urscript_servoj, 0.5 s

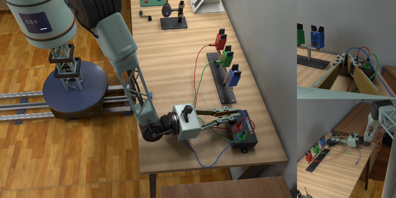R joints -37 84 71 -66 -74 -158, 686 867 76, -15 98 -10, 99 15 0, 10. Torso joints 252. Camera 1164 513 920, -56 2 -82, 6 100 -2
servoj([-0.6471, 1.4735, 1.2430, -1.1510, -1.2835, -2.7544])
rq_move(240)
set_torso([0.252])

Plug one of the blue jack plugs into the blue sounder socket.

servoj([-0.6469, 1.4738, 1.2414, -1.1535, -1.2829, -2.7524])
rq_move(224)
